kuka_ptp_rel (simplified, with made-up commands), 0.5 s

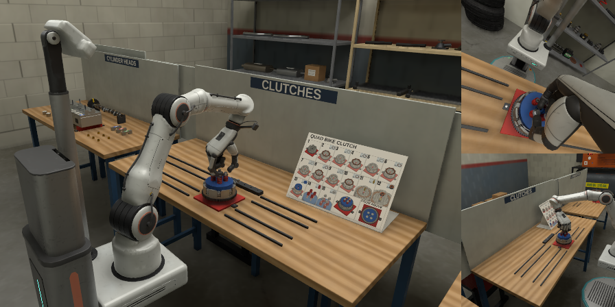R joints -13 24 80 -33 124 161, 548 127 118, 18 -4 -98, -96 19 -18, 8, tips 24 46 154, 25 88 157, 9 62 105, -14 57 92, -31 56 83. Torso joints 389. Base. Camera -380 -932 755, 62 69 -36, 75 -66 2

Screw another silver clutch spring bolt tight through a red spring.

PTP_REL {A1 -5.59, A2 -1.83, A3 2.28, A4 -16.14, A5 2.12, A6 -34.92}
SET_ring({ring_x 0.1, ring_y -0.3, ring_z 1.0})
SET_little({little_x 0.7, little_y 0.0, little_z 1.3})
